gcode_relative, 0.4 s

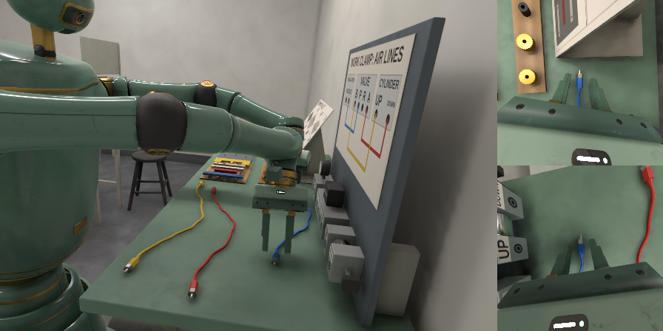R 627 -117 33, -1 -50 -87, -100 2 0, 34. L 710 307 33, 18 47 -86, 93 -36 0, 34. Base. Camera 557 -655 368, 0 95 -30, 100 2 7

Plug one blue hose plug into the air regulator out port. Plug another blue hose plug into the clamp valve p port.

T1 G91 G1 X0.8 Y0.5 Z-15.4 A-0.5 B-0.1 C-0.1 S34.4
T2 G91 G1 X0.7 Y-0.5 Z-15.3
